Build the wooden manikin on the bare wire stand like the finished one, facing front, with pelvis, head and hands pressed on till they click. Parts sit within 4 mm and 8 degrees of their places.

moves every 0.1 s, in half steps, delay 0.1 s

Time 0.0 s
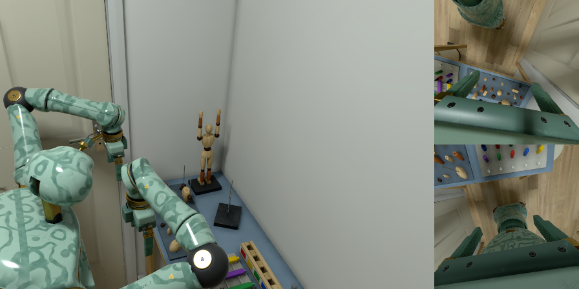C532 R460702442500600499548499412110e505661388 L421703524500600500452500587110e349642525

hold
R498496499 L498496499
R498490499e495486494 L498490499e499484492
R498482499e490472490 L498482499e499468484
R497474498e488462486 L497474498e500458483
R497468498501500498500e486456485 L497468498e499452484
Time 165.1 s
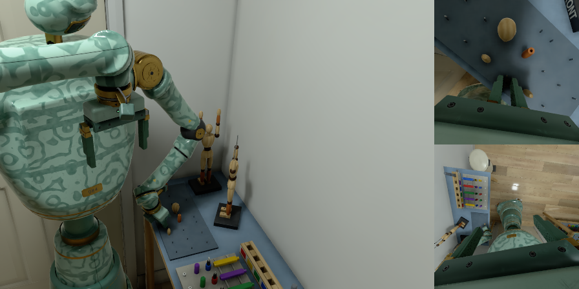C532 R454618419500600500427500432110e392567381 L462773535525592530577500437016e487669549

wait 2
L500486500
L502468501
L514444500500498500500
L530424496500494500500
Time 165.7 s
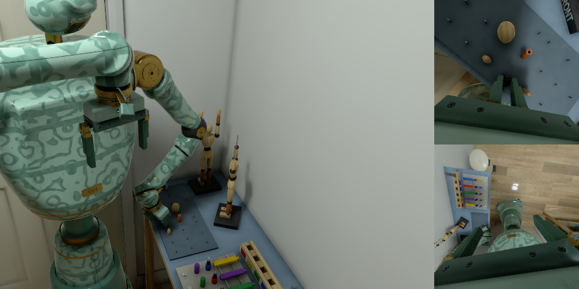C532 R454618419500600500427500432110e392567381 L462768535525592530578500437016e490666552

L547416492500492500500
L560416491500490500500
L569418493500488500500
L573418493501486498500
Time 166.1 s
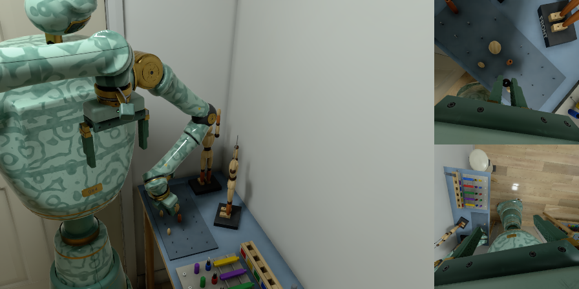C532 R454618419500600500427500432110e392567381 L473750533522592531582500442016e499652559

L572420492501486498500
L572418495502486501500
L570418495502486501500
L570418498500486500500
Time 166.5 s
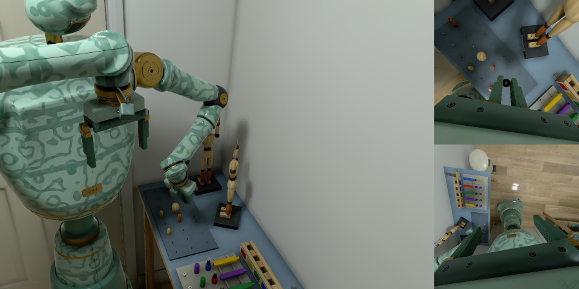C532 R454618419500600500427500432110e392567381 L488733532519592534587500451016e507637564

L568416501500486500500
L567416503500486500500
L565414505500486500500
L565412509501484498500
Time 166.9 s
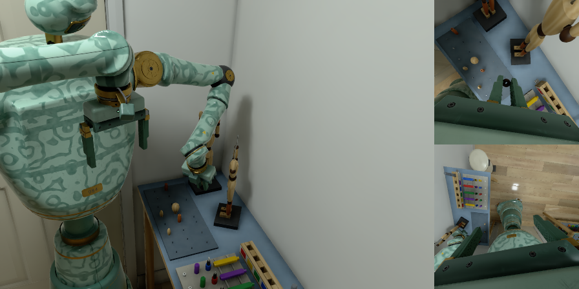C532 R454618419500600500427500432110e392567381 L503716532515592535592500460016e509620569

L561410514503484500500
L558410519502484501500
L557408521500484500500
L555408522500484500500
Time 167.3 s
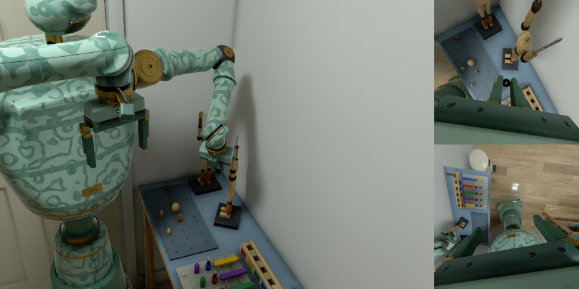C532 R454618419500600500427500432110e392567382 L516697535511592537596500471016e506604575

L551414522500484500500e470452528
L547422521500486500500
L536442518500490500500
L522464513502492501500
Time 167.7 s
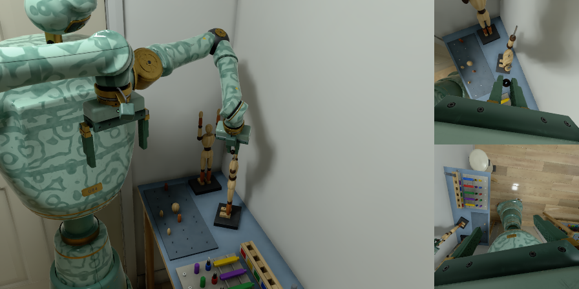C532 R454618420500600500427500432110e392566381 L526679539507592538598500481016e500595579

L511482505
hold
L500500500
hold
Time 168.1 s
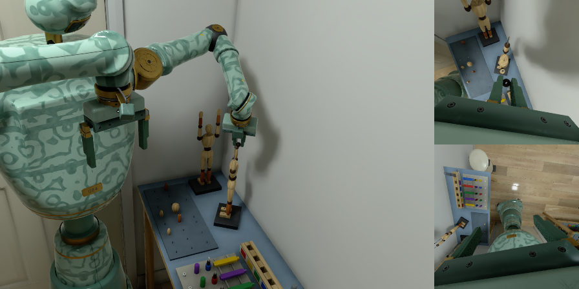C532 R454618419500600500427500432110e392566381 L528676540506592539599501484016e500595579

hold
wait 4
L494500515
L491502530
L490504532
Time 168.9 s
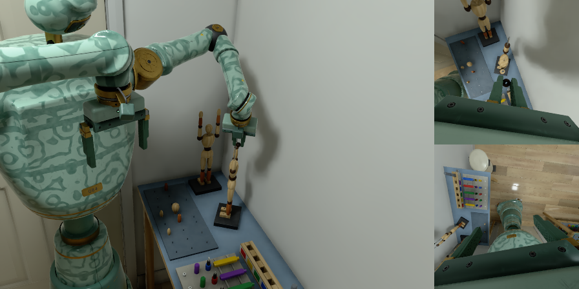C532 R454618419499600500427500432110e392566381 L528676542506592539599501484016e498592580

L493506524
L496510512
L499512504
L500514500
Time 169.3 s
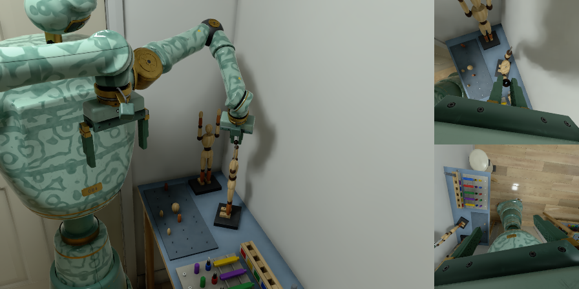C532 R454618420500600500427500432110e392566381 L526678546506592539599501484016e496591581

L500514500
L498508499
L498502499
hold
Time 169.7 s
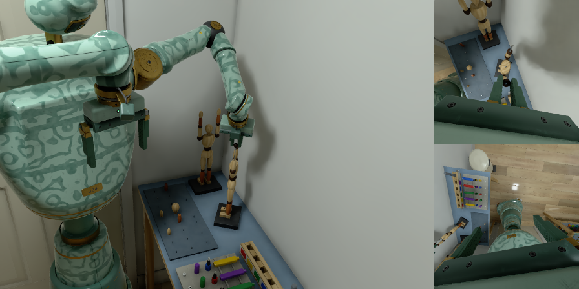C532 R454618420500600500427500432110e392566381 L526681546506592539599500484016e497592581

hold
L499512502
L499528502
L498550499
